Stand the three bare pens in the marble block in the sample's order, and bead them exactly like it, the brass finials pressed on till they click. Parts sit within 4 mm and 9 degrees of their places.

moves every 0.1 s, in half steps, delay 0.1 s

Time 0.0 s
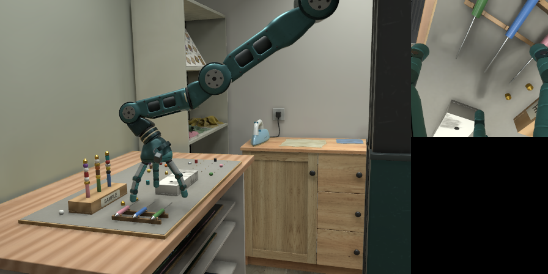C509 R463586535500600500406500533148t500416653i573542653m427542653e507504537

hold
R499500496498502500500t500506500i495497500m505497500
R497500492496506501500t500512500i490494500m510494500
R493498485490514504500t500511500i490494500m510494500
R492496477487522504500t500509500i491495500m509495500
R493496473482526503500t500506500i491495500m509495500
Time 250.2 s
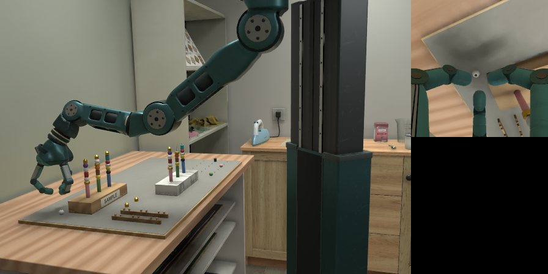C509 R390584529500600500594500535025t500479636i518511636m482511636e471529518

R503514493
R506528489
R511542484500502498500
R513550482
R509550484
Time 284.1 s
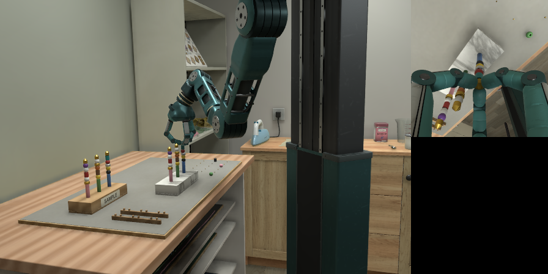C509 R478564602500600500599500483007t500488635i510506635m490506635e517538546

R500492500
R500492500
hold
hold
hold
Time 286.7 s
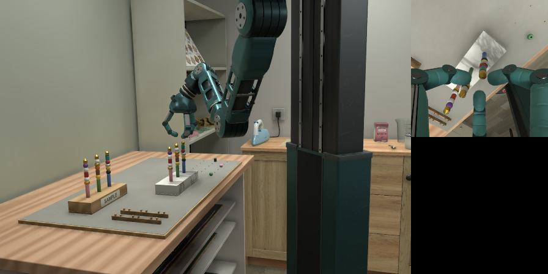C509 R476553602491600502598509483026t500478636i518511637m482511637e517535549

R473458486
R476480488
hold
R495500497
hold
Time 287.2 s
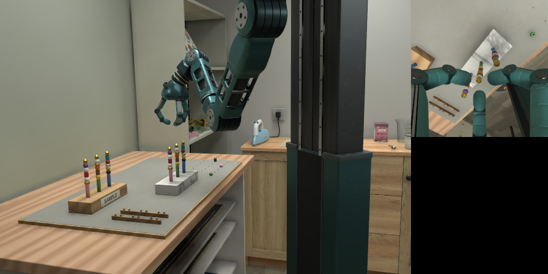C509 R471545600491600502598509483026t500478636i518511637m482511637e513533551

R500500500
hold
hold
hold
hold
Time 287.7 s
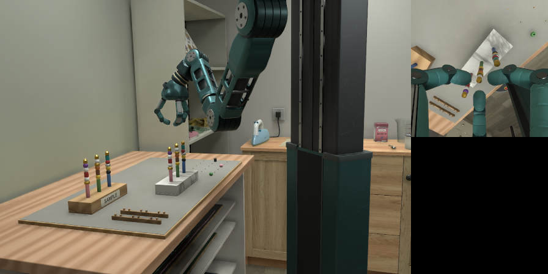C509 R471545600491600502598509483026t500478636i518511637m482511637e513533551

hold
hold
hold
hold
hold
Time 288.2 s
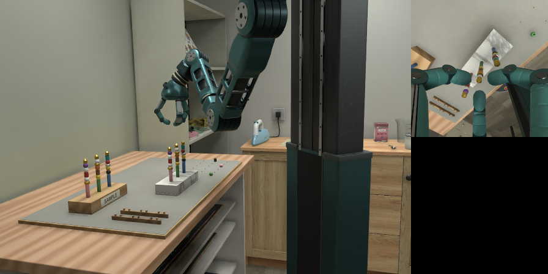C509 R471545600491600502598509483026t500478636i518511637m482511637e513533551

done
